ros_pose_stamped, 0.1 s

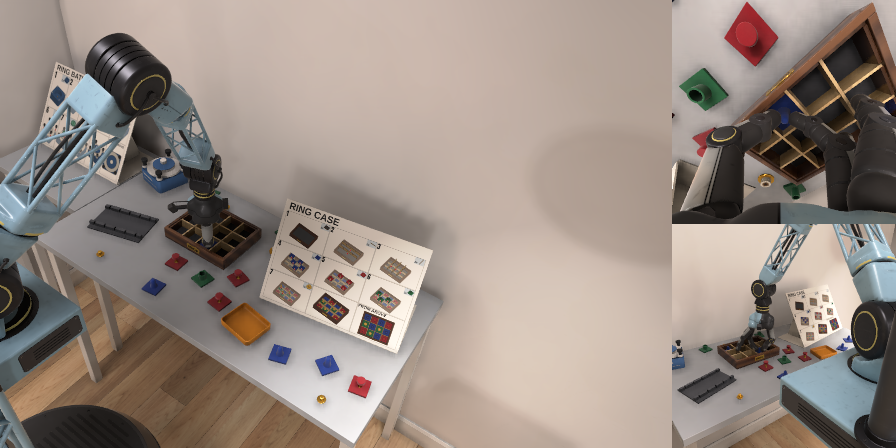R 646 -29 854, 4 4 -100, 69 72 5, 9, tips 0 -16 175, 30 95 176, 0 16 177, -30 95 176. Camera -209 -905 1987, 67 35 -65, 54 -83 11
pose: {position: {x: 0.6457, y: -0.0294, z: 0.8536}, orientation: {x: 0.370, y: 0.928, z: 0.025, w: 0.011}}
gripper: {position: 0.0089}
thumb: {thumb_x: 0.0000, thumb_y: -0.0161, thumb_z: 0.1754}
index: {index_x: 0.0303, index_y: 0.0954, index_z: 0.1759}
middle: {middle_x: 0.0000, middle_y: 0.0162, middle_z: 0.1772}
ring: {ring_x: -0.0303, ring_y: 0.0949, ring_z: 0.1762}

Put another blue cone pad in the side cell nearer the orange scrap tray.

pose: {position: {x: 0.6455, y: -0.0296, z: 0.8534}, orientation: {x: 0.370, y: 0.929, z: 0.025, w: 0.012}}
gripper: {position: 0.0000}
thumb: {thumb_x: 0.0000, thumb_y: -0.0121, thumb_z: 0.1744}
index: {index_x: 0.0303, index_y: 0.0953, index_z: 0.1760}
middle: {middle_x: 0.0000, middle_y: 0.0102, middle_z: 0.1752}
ring: {ring_x: -0.0303, ring_y: 0.0945, ring_z: 0.1763}
